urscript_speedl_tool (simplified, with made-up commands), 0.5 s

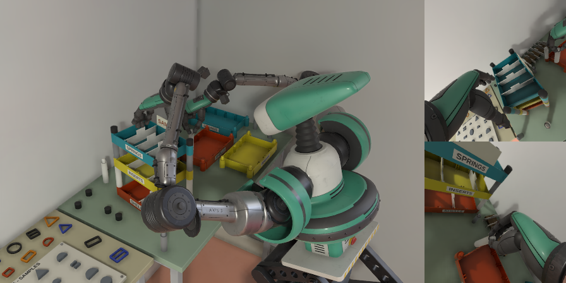R -46 822 1373, -8 100 -2, -99 -8 -13, 4, tips 15 36 124, 24 55 125, 6 55 125, -10 40 59, -21 40 53. L -126 644 1076, 0 100 0, 79 0 -62, 96, tips 15 12 123, 21 -106 124, 4 -106 125, -13 -107 122, -28 -104 102. Base. Camera 978, 2 53 84, 100 -3 0

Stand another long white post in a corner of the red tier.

right: speedl(in_tool([-0.211, -0.088, -0.050, 0.00, 0.05, -0.50]), a=5)
right: rq_move(255)
right: set_thumb([0.000, 0.004, -0.002])
right: set_index([0.000, 0.000, 0.000])
right: set_middle([0.000, -0.002, -0.002])
right: set_ring([-0.002, 0.003, -0.006])
right: set_little([-0.001, 0.002, -0.002])
left: speedl(in_tool([0.000, 0.000, 0.000, 0.00, 0.00, 0.00]), a=5)
left: rq_move(0)
left: set_thumb([0.000, 0.000, 0.000])
left: set_index([0.000, 0.000, 0.000])
left: set_middle([0.000, 0.000, 0.000])
left: set_ring([0.000, 0.000, 0.000])
left: set_little([0.000, 0.000, 0.000])
set_base([0.000, 0.000, 0.000])
